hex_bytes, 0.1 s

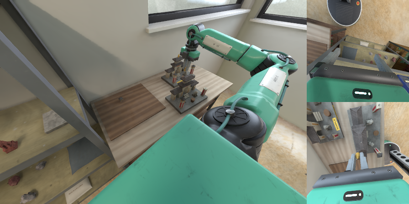R 219 362 632, -1 100 0, 55 1 -84, 15. L -383 255 -65, 0 100 0, -75 0 -66, 110. Base. Head -41 48. Camera 1477, 0 75 67, 100 0 0

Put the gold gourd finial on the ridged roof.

86883C839800800800FFF800800800800800800000800800800800800
